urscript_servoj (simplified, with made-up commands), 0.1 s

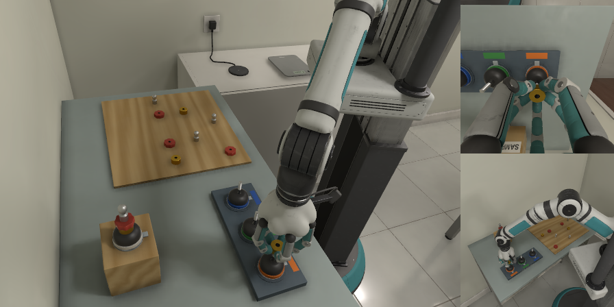R joints -69 48 83 0 49 9, 286 582 100, 0 0 -100, 51 86 0, 21, tips 0 -19 147, 18 -6 147, 11 15 147, -12 15 147, -18 -5 146. Torso joints 777. Base. Camera 410 991 668, -2 -77 -64, -100 -5 8
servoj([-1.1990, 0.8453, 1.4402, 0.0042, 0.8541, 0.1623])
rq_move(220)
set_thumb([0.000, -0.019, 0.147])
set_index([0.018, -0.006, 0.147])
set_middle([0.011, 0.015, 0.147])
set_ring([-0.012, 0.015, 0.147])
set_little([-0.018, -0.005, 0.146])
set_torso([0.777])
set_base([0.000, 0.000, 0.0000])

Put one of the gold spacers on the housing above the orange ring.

servoj([-1.1977, 0.8515, 1.4385, 0.0042, 0.8485, 0.1610])
rq_move(245)
set_thumb([0.000, -0.007, 0.141])
set_index([0.003, 0.001, 0.138])
set_middle([0.001, 0.001, 0.138])
set_ring([-0.001, 0.001, 0.138])
set_little([-0.003, -0.001, 0.138])
set_base([0.000, 0.000, -0.0001])
